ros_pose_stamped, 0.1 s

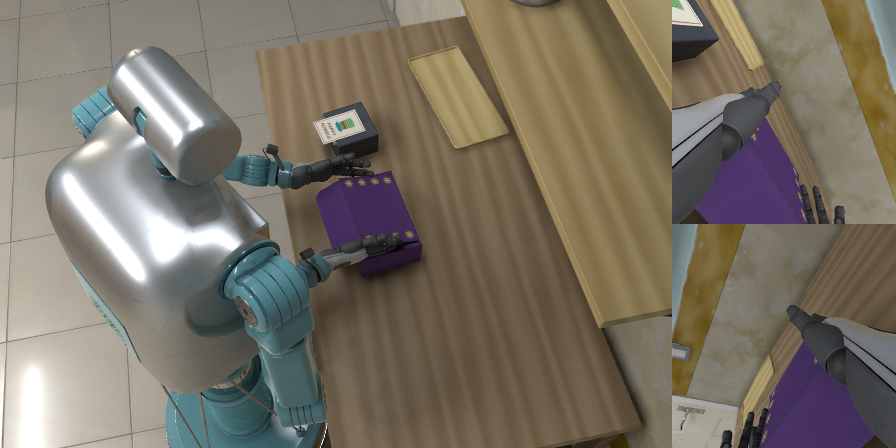R 395 -56 153, 80 58 14, 59 -73 -34, 30, tips 55 104 74, 26 143 97, 2 155 100. L 429 20 154, 9 -99 14, -94 -4 35, 30, tips 55 -104 74, 27 -144 95, 1 -154 102. Base. Camera -192 -714 1543, 33 41 -85, 75 -66 -3
right_pose: {position: {x: 0.3950, y: -0.0561, z: 0.1530}, orientation: {x: -0.650, y: -0.089, z: -0.666, w: 0.356}}
right_gripper: {position: 0.0298}
right_thumb: {thumb_x: 0.0553, thumb_y: 0.1042, thumb_z: 0.0744}
right_index: {index_x: 0.0263, index_y: 0.1431, index_z: 0.0971}
right_middle: {middle_x: 0.0023, middle_y: 0.1548, middle_z: 0.0996}
left_pose: {position: {x: 0.4288, y: 0.0197, z: 0.1535}, orientation: {x: 0.555, y: -0.346, z: 0.458, w: 0.602}}
left_gripper: {position: 0.0301}
left_thumb: {thumb_x: 0.0552, thumb_y: -0.1039, thumb_z: 0.0741}
left_index: {index_x: 0.0270, index_y: -0.1444, index_z: 0.0947}
left_middle: {middle_x: 0.0012, middle_y: -0.1535, middle_z: 0.1019}
base: {forward: 0.0000, left: 0.0000, turn_left: 0.000}

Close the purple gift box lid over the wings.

right_pose: {position: {x: 0.3887, y: -0.0543, z: 0.1448}, orientation: {x: -0.652, y: -0.105, z: -0.633, w: 0.403}}
right_gripper: {position: 0.0253}
right_thumb: {thumb_x: 0.0563, thumb_y: 0.1041, thumb_z: 0.0744}
right_index: {index_x: 0.0268, index_y: 0.1433, index_z: 0.0971}
right_middle: {middle_x: -0.0093, middle_y: 0.1451, middle_z: 0.1090}
left_pose: {position: {x: 0.4241, y: 0.0223, z: 0.1452}, orientation: {x: 0.553, y: -0.363, z: 0.409, w: 0.629}}
left_gripper: {position: 0.0245}
left_index: {index_x: 0.0266, index_y: -0.1440, index_z: 0.0965}
left_middle: {middle_x: -0.0068, middle_y: -0.1445, middle_z: 0.1099}
base: {forward: 0.0000, left: 0.0001, turn_left: 0.000}
